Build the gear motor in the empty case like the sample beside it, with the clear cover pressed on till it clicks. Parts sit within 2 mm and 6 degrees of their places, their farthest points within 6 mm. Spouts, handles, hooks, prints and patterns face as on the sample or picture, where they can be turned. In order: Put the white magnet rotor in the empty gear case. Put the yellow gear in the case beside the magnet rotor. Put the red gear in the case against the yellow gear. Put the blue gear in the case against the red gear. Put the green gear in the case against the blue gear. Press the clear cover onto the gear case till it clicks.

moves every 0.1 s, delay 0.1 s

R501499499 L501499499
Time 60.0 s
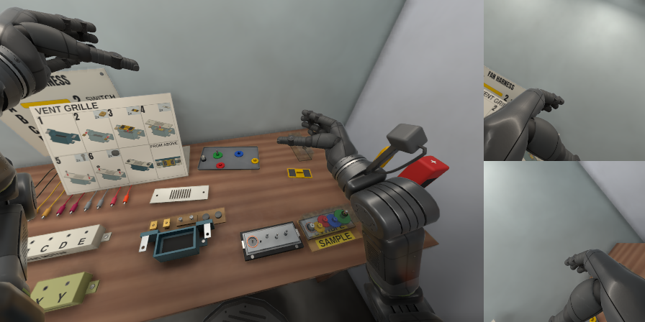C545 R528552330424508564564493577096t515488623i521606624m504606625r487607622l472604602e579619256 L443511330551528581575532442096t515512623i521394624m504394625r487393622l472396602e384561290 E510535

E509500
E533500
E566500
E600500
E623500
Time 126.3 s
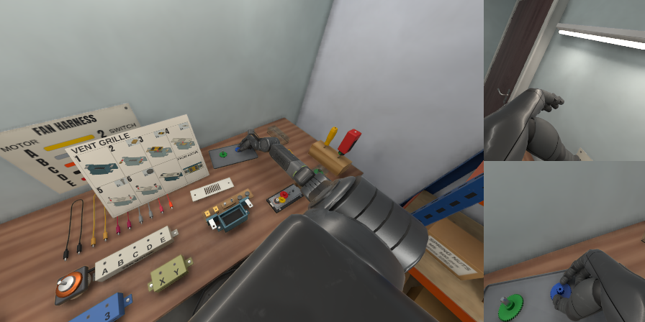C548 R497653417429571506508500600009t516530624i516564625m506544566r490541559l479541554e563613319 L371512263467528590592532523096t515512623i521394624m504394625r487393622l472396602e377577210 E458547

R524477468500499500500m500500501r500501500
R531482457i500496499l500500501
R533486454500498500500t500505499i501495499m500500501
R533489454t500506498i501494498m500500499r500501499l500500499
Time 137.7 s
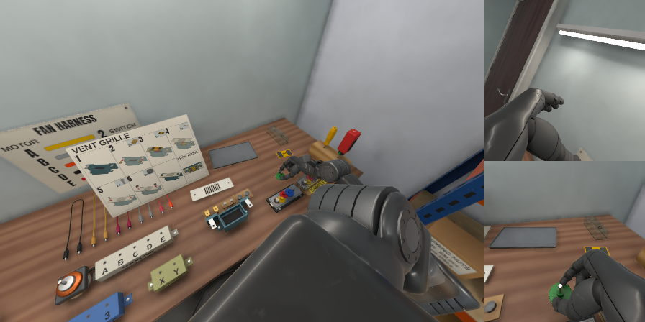C548 R545637356444583501501499600013t515526625i515563626m506545563r490543556l478541551e598604258 L371512263467528590592533524096t515512623i521394624m504394625r487393622l472396602e376577211 E458547

R526512480t501507498i501494498m500500501r500499500l501500500e492498474
R513512489m500499502r500499502l501499502
R505507496
Rm500499502r500499502l501499502
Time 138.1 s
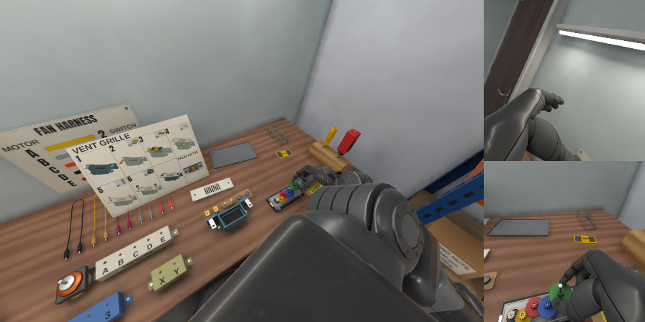C548 R556641347444583500500500600013t515526624i516563626m506545564r490543557l478541551e596602246 L371512263467528590592533524096t515512623i521394624m504394625r487393622l472396602e376577211 E458547

Rm500500502
hold
hold
R499502500
R499504500
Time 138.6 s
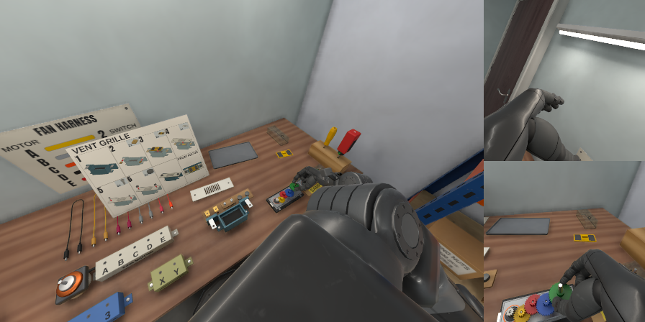C548 R557642347444583500500500600012t515526624i516564626m506544566r490542559l479540553e596602246 L371512263467528590592533524096t515512623i521394624m504394625r487393622l472396602e376577211 E458547

R499504500
R499503501
R499504501
R499505501
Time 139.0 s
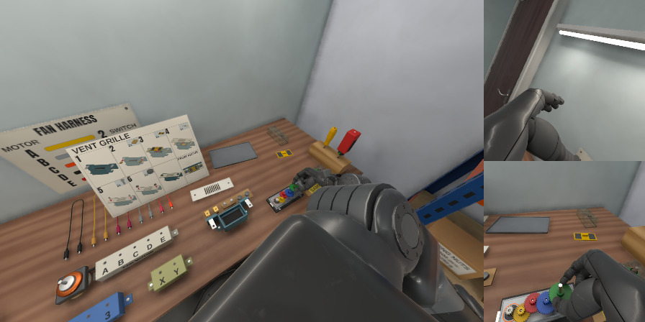C548 R557643347444583500500500600012t515526624i516564626m506544566r490542559l479540553e596603246 L371512263467528590592533524096t515512623i521394624m504394625r487393622l472396602e376577211 E458547

R499505500
R499505500
hold
hold
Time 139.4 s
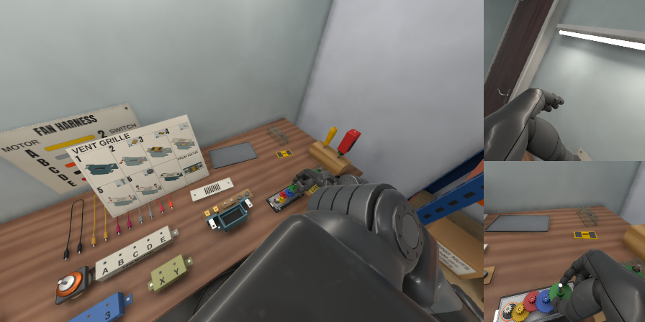C548 R557645347444583500500500600012t515526624i516563626m506544566r490542559l479540553e595603246 L371512263467528590592533524096t515512623i521394624m504394625r487393622l472396602e377577211 E458547

hold
Rr500500501l500500501
Rt500504499i500497499m500500502r500500502
Rt500499500i500503500m500499505r500499505l500500503
Rt500496500i500507500m500501504r500500504l500499503
Ri500508500m500501504r500501503l500500503
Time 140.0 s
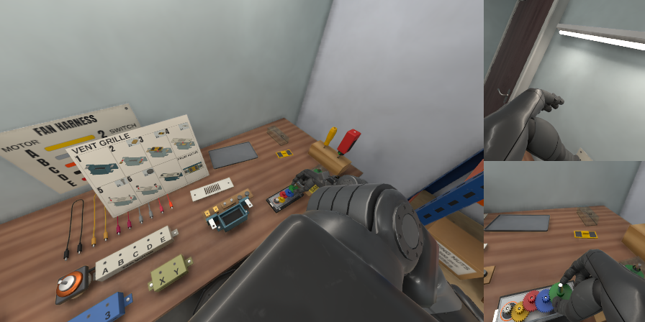C548 R557646347444583500500500600012t515527624i515564625m506544568r490541561l478540555e595604246 L371512263467528590592533524096t515512623i521394624m504394625r487393622l472396602e377577211 E458547

Rm500500502r500500502l500500502
Ri499502500m500500502l500500502
hold
R499498501m500500502r500499501
R499489501
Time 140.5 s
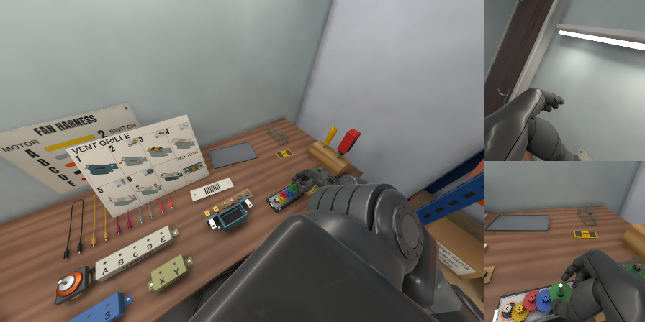C548 R557646347444583500500500600020t515523624i515572625m507544573r490541565l478540559e595604246 L371512263467528590592533524096t515512623i521394624m504394625r487393622l472396602e377577211 E458547

R499479501t500497500i500502500m500499501l501499501e501500500
R499471505500501500500t500492500i500507500e502500504
R499470513501503501500t500487500i500513500
R499475530501508501500t500483500i500516500
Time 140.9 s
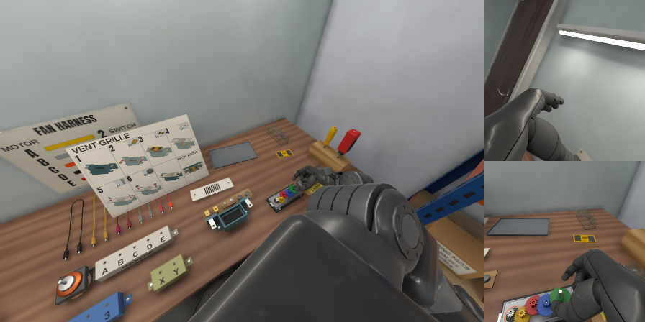C548 R557639347444583500500500600024t515520624i515574626m507544574r490540566l479539560e596603246 L371512263467528590592533524096t515512623i521394624m504394625r487393622l472396602e376577211 E458547

R500483545501513502500t500482500i500517500
R500489555501517502500t500484500i500515500
R500493557501518502500
R500496556501517502500
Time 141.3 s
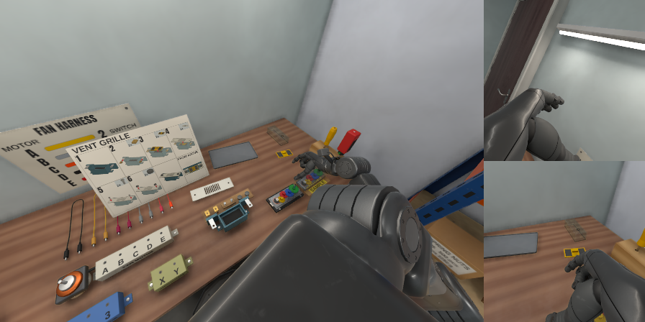C548 R557631363443582510515499599056t515499625i515596626m507543574r490540566l479539560e596607258 L371512263467528590592533524096t515512623i521394624m504394625r487393622l472396602e376577211 E458547

R500497556501517502500
R500498556502518502500
R499499556502518501500
R499500556501517501500
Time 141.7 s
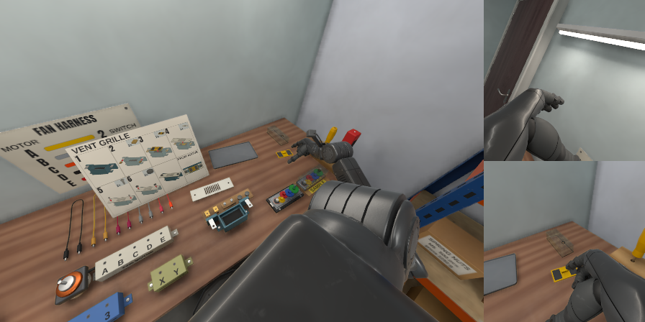C548 R557630385444579524538499593062t515494624i515600626m507543574r490540566l479539560e591613276 L371512263467528590592533523096t515512623i521394624m504394625r487393622l472396602e376577211 E458547

R499501556501517502500
R499502556502517502500
R499503556502518502500
R499504556501518501500
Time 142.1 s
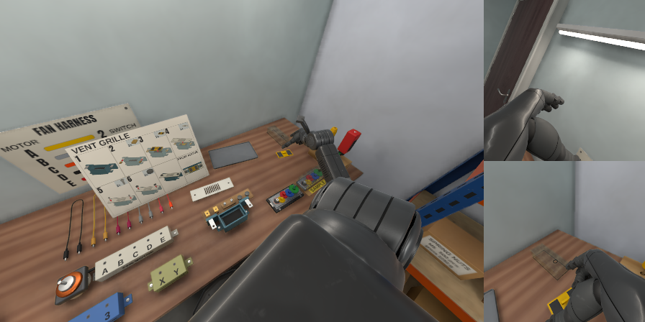C548 R558631408449577538558499581062t515494624i515599626m507543574r490540566l479539560e581617295 L371512263467528590592533523096t515512623i521394624m504394625r487393622l472396602e377577210 E458547

R499505555501517501500
R499507555501517501500
R499510551502516502500
R498513540501513501500
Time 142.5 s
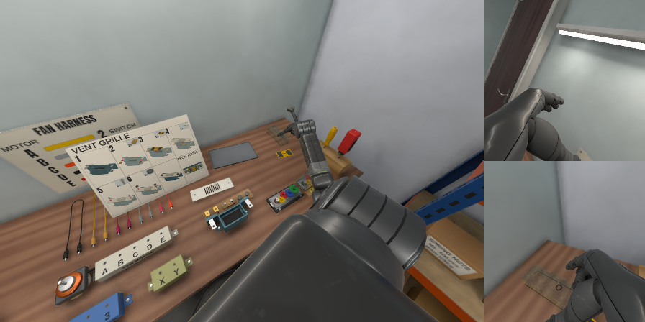C548 R559633430457576549575500566062t515494624i515599626m507543574r490540566l479539560e567616313 L371512263467528590592533524096t515512623i521394624m504394625r487393622l472396602e377577210 E458547

R498515525501508500500
R499511512501504500500
R499505503
R499500499500501500500
